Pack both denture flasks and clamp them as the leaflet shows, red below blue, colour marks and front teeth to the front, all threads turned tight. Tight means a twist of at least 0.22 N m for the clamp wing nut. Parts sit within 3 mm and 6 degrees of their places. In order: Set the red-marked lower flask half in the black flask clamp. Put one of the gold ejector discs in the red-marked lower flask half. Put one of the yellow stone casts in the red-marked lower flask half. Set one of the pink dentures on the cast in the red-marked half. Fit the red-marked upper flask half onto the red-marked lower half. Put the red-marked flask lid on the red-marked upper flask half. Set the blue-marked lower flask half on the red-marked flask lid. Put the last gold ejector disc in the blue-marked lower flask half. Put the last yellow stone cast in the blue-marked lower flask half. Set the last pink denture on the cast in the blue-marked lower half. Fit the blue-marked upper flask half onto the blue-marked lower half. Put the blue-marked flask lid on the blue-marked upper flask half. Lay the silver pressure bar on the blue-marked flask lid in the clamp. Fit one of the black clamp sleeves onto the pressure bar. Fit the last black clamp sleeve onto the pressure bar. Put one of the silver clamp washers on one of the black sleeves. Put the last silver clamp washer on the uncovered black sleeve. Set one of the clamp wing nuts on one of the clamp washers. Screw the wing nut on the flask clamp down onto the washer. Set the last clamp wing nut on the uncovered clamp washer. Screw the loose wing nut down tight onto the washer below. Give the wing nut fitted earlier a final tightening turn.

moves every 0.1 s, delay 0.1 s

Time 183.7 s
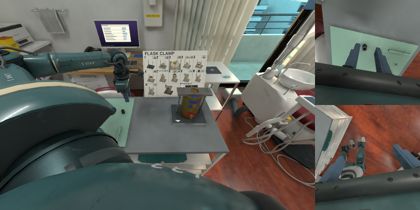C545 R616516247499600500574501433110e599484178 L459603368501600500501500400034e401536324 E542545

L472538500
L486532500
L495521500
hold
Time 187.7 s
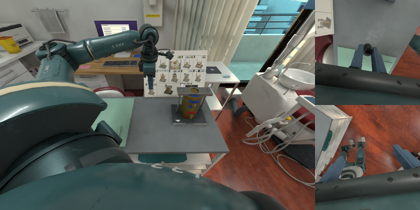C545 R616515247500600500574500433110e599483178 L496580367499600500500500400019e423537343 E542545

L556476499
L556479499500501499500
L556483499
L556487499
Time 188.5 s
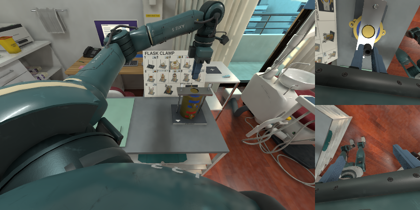C545 R616515247500600500574500433110e599483178 L545566366499600500499500400019e471531353 E542545

L544503500
L532503500500501500500
L517502501
L506501501
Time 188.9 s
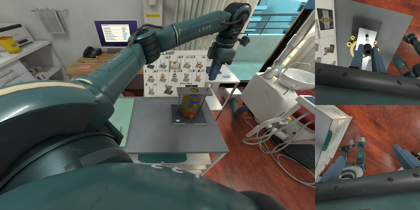C545 R616515247500600500574500433110e599483178 L563567366499600499498499400019e491529348 E542545

hold
hold
L499508500
L499516501
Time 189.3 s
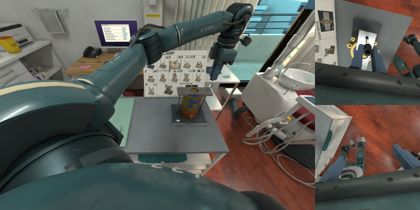C545 R616515247500600500574500433110e599483178 L563568366500600500498500400019e493529347 E542545

L499518501
L500517501
L500517500
L500517500
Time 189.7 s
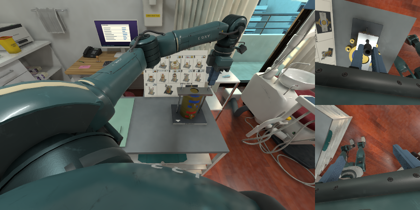C545 R616515247500600500574500433110e599483178 L563575366500600500498500400019e492533348 E542545

L500516500
L500514500
L500511500
L500509500
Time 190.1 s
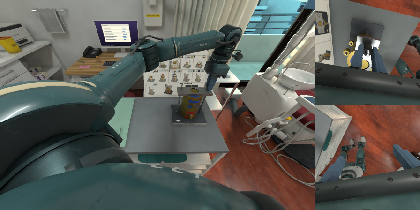C545 R616515247500600500574500433110e599483178 L563582366499600500498500400019e491536348 E542545

L500506500
hold
hold
L500502500500500500511
hold
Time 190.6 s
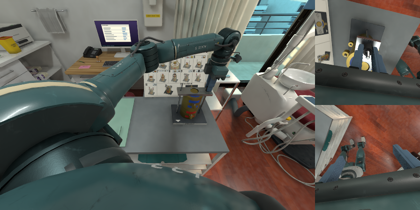C545 R616515247500600500574500433110e599483178 L563583366500600500498500400019e491537348 E542545

hold
hold
L500497500
L500487500
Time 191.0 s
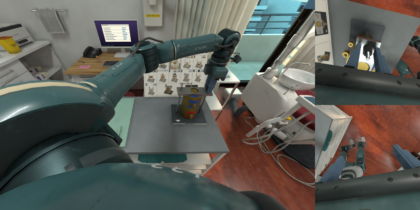C545 R616515247500600500574500433110e599483178 L563584366500600500498500400030e491537348 E542545

L497475500
L484468502500501500500
L467469506500502500504
L451480509500502500500
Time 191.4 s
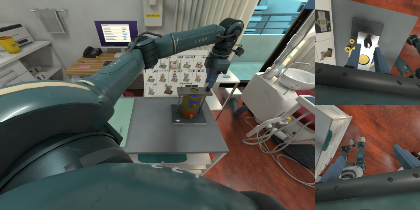C545 R616515247499600500574501433110e598483178 L560575367500600500497500400030e488533349 E542545

L441492511500503500500
L438500511500503500500
L438503511500503500500
L440507510499504500500
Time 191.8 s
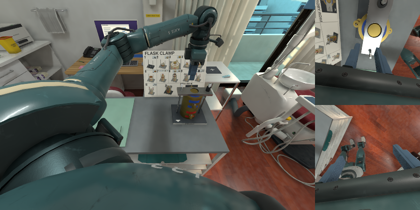C545 R616515247499600500574501433110e599483178 L536569371500600501494501400034e465533353 E542545

L441510510499504501500
L443513510500503501500
L444514510500503501500
L445515510500504500500
